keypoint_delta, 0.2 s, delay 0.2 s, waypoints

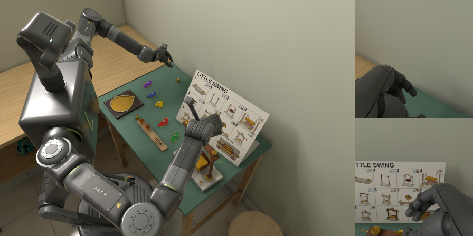R 96 779 609, -28 82 49, 89 3 46, 16, tips 15 31 125, 24 62 126, 7 63 125, -10 40 66, -21 39 59. L -37 958 1199, 57 82 5, -1 6 -100, 20, tips 15 -22 124, 15 -72 126, 6 -44 74, -10 -40 66, -21 -39 60. Base. Camera 1110, 0 77 63, 100 0 0

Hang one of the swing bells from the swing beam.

R500501499500498502500498502t500500500i500500500m500500500r500501499l500500499 L499565503503498510495502501t500500500i500501500r500500500l500500500 B500500500
